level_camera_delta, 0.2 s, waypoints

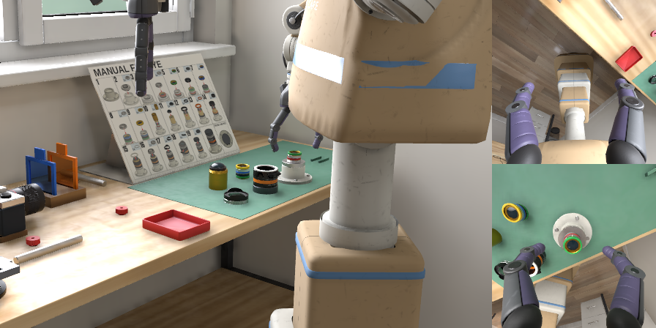R 137 457 1862, 0 100 0, 93 0 37, 93, tips 0 -55 146, 0 55 146. L -150 194 1186, 0 100 0, -5 0 100, 126, tips 0 75 146, 0 -74 147. Base. Camera 546, 1 26 96, 100 -3 0

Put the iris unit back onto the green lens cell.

R500500500500500500533t500482500i500519501 L500500500
